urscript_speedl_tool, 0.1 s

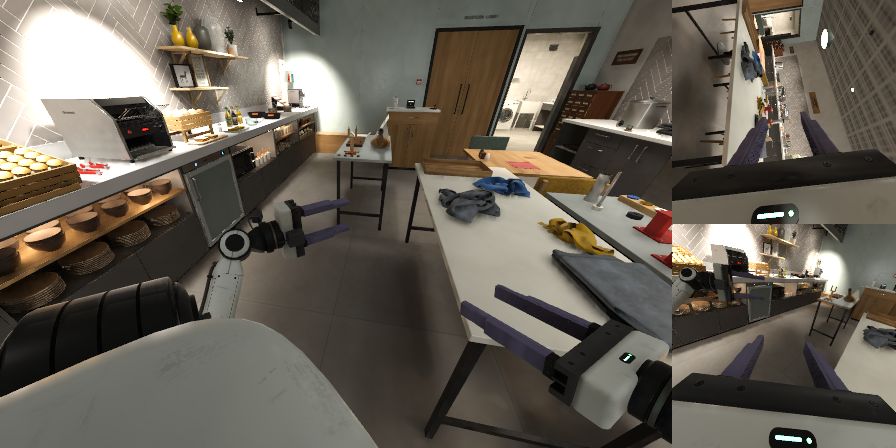R 253 315 265, -41 26 88, 91 0 42, 74. L 18 287 513, 88 -1 48, -2 -100 1, 61. Base. Head 55 31. Camera 630, 0 52 85, 100 0 0

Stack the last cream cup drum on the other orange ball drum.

speedl(in_tool([0.000, 0.000, 0.000, 0.00, 0.00, 0.00]), a=5) # right
rq_move(107) # right
speedl(in_tool([0.002, 0.005, -0.006, 0.00, 0.00, 0.00]), a=5) # left
rq_move(132) # left
set_base([0.139, -0.002, -0.20])
set_head([0.00, 0.00])
